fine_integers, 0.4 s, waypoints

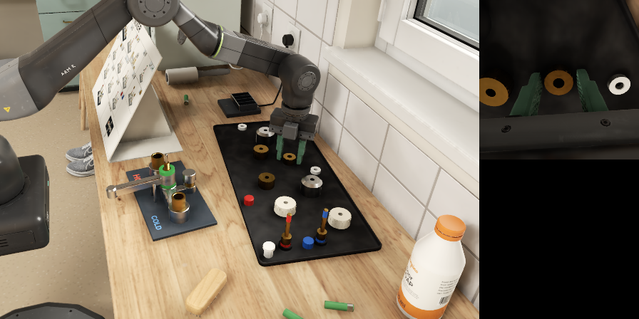R 758 -46 22, 0 0 -100, 79 -62 0, 41. Base. Camera 299 -918 670, 29 78 -56, 95 -32 4
75841,-4551,2215,-28212,-13737,11,4076,0,0,0

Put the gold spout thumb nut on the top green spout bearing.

75811,-4535,1962,-28219,-13740,-9,4076,9,6,-3
